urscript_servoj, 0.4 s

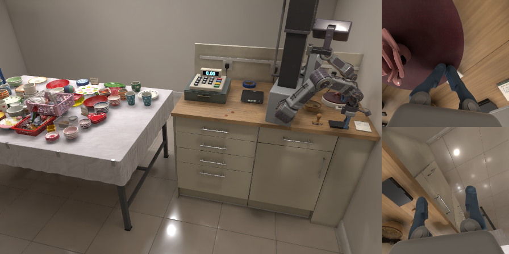R joints 154 2 43 101 34 -55 10, 363 -64 271, 0 0 -100, 0 -100 0, 72. L joints 157 25 -19 102 20 -46 -3, 354 432 200, 0 0 -100, 65 -76 0, 0. Torso joints 424. Base. Camera 181 -1668 1084, -38 76 -52, 89 45 0
servoj([2.6873, 0.0343, 0.7419, 1.7659, 0.5956, -0.9642, 0.1711]) # right
rq_move(0) # right
servoj([2.7424, 0.4391, -0.3386, 1.7730, 0.3507, -0.8003, -0.0487]) # left
rq_move(255) # left
set_torso([0.424])
set_base([0.000, 0.000, 0.0000])

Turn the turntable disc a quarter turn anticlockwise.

servoj([2.6888, 0.0359, 0.7431, 1.7689, 0.5959, -0.9649, 0.1722]) # right
servoj([2.6590, 0.5011, -0.2788, 1.6250, 0.4346, -0.8420, 0.2394]) # left
rq_move(253) # left
set_base([0.000, 0.000, -0.0002])
